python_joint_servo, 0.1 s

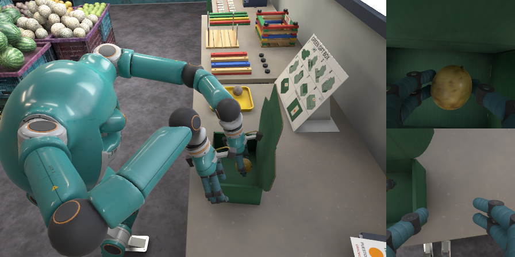R joints 102 76 -62 119 -100 85 -22, 526 -209 180, 37 1 -93, -1 -100 -1, 59, tips 0 -39 145, 12 38 147, -12 38 146. L joints 101 26 -61 76 -117 92 -23, 596 -29 82, 26 -1 -97, 0 -100 1, 42, tips 0 32 145, 12 -27 146, -12 -28 147. Torso joints 405. Base. Camera 535 -711 790, -12 77 -63, 99 12 -4
right.servo_j([1.775, 1.333, -1.085, 2.075, -1.740, 1.486, -0.385])
right.gripper.move(0.059)
right.move_thumb(0.000, -0.039, 0.145)
right.move_index(0.012, 0.038, 0.147)
right.move_middle(-0.012, 0.038, 0.146)
left.servo_j([1.767, 0.458, -1.069, 1.323, -2.037, 1.598, -0.395])
left.gripper.move(0.042)
left.move_thumb(0.000, 0.032, 0.145)
left.move_index(0.012, -0.027, 0.146)
left.move_middle(-0.012, -0.028, 0.147)
torso.move(0.405)
base.move(0.000, 0.000, 0.000)

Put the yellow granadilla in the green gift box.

right.servo_j([1.775, 1.334, -1.084, 2.075, -1.740, 1.486, -0.385])
left.servo_j([1.719, 0.450, -1.095, 1.313, -2.067, 1.542, -0.395])
left.gripper.move(0.028)
left.move_thumb(0.000, 0.023, 0.144)
left.move_index(0.012, -0.021, 0.145)
left.move_middle(-0.012, -0.020, 0.145)
